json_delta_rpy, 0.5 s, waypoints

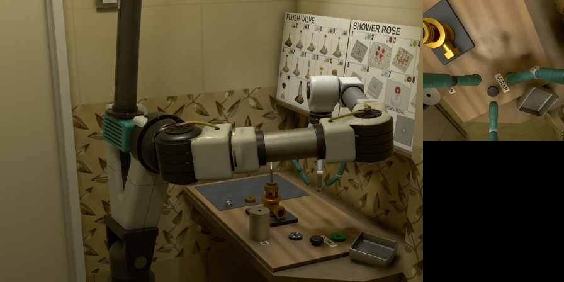R 529 -93 127, -1 0 -100, 36 -93 0, 48, tips 0 -30 167, 26 15 167, -26 15 167. Camera -503 -1278 727, 49 83 -27, 86 -51 -2

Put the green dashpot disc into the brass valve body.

{"arm": {"position": {"x": 19.0, "y": -63.6, "z": -100.5}, "rotation": {"roll": -0.2, "pitch": -0.2, "yaw": 0.0}, "thumb": {"thumb_x": 0.0, "thumb_y": 0.0, "thumb_z": -0.1}, "index": {"index_x": 0.1, "index_y": 0.0, "index_z": -0.1}, "middle": {"middle_x": 0.0, "middle_y": 0.1, "middle_z": -0.1}}}
